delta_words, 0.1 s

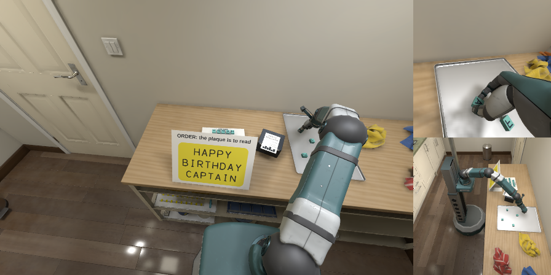R 556 714 650, -29 94 17, 85 17 50, 6, tips 15 33 124, 16 64 126, 7 44 71. Base. Camera 747, 0 77 64, 100 0 0

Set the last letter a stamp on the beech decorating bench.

R left 1 up 43 near 1 close 6t501510497i501489497m500500498 B500500500
